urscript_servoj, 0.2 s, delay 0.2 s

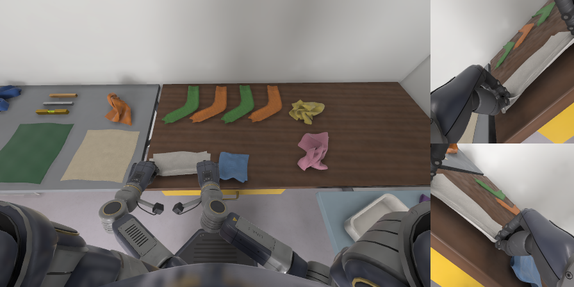R joints -32 -8 -26 97 -60 -55 65, 381 42 829, 44 1 -90, 88 19 43, 0, tips 15 42 125, 21 51 126, 3 47 125, -12 47 121, -27 49 109. L joints 74 -36 -21 112 53 -58 -93, 380 237 828, 44 1 -90, -89 17 -43, 0, tips 15 -39 125, 22 -51 126, 5 -49 125, -13 -47 122, -28 -49 109. Torso joints 623. Base. Head 0 57. Camera 101 0 1470, 54 0 -84, 0 -100 0
servoj([-0.5516, -0.1483, -0.4623, 1.6974, -1.0496, -0.9592, 1.1309]) # right
rq_move(255) # right
set_thumb([0.015, 0.042, 0.125]) # right
set_index([0.021, 0.051, 0.126]) # right
set_middle([0.003, 0.047, 0.125]) # right
set_ring([-0.012, 0.047, 0.121]) # right
set_little([-0.027, 0.049, 0.109]) # right
servoj([1.2834, -0.6364, -0.3609, 1.9517, 0.9260, -1.0114, -1.6315]) # left
rq_move(255) # left
set_thumb([0.015, -0.039, 0.125]) # left
set_index([0.022, -0.051, 0.126]) # left
set_middle([0.005, -0.049, 0.125]) # left
set_ring([-0.013, -0.047, 0.122]) # left
set_little([-0.028, -0.049, 0.109]) # left
set_torso([0.623])
set_base([0.000, 0.000, 0.0000])
set_head([-0.0009, 1.0012])

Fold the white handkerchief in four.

servoj([-0.5532, -0.1491, -0.4644, 1.6953, -1.0539, -0.9616, 1.1358]) # right
set_thumb([0.020, 0.081, 0.103]) # right
set_index([0.019, 0.029, 0.115]) # right
set_middle([0.005, 0.037, 0.120]) # right
set_ring([-0.013, 0.048, 0.122]) # right
set_little([-0.028, 0.050, 0.109]) # right
servoj([1.2814, -0.6390, -0.3542, 1.9495, 0.9319, -1.0115, -1.6402]) # left
set_thumb([0.020, -0.078, 0.104]) # left
set_index([0.019, -0.028, 0.115]) # left
set_middle([0.005, -0.040, 0.120]) # left
set_ring([-0.013, -0.048, 0.122]) # left
set_little([-0.028, -0.050, 0.109]) # left
